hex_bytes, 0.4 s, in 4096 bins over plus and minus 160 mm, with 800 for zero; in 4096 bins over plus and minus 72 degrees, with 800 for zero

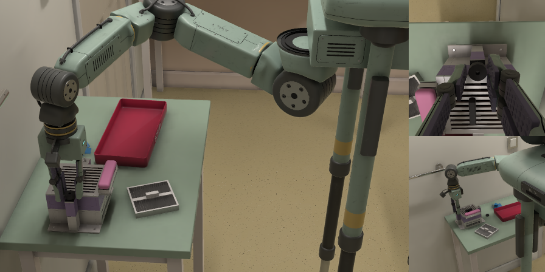R -286 849 1104, 0 100 0, -100 0 9, 26. Base. Camera 1690, 0 54 84, 100 0 0

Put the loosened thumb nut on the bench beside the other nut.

8067FC7FD8017F9849DE3800800800
